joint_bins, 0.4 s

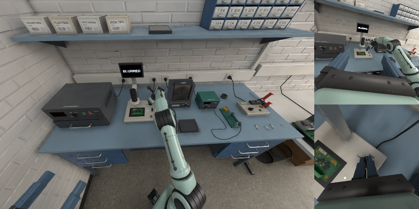R joints 8 38 -46 60 47 46 114, 512 -532 56, 55 -9 -83, 3 -99 13, 10. L joints -43 -39 -21 133 55 32 88, 235 68 354, 49 -87 -7, -87 -49 -1, 94. Torso joints 278. Camera 10 -61 703, 47 -53 -70, -75 -66 0

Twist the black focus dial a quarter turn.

104 131 103 143 125 106 191 0 128 128 128 128 128 128 128 255 128
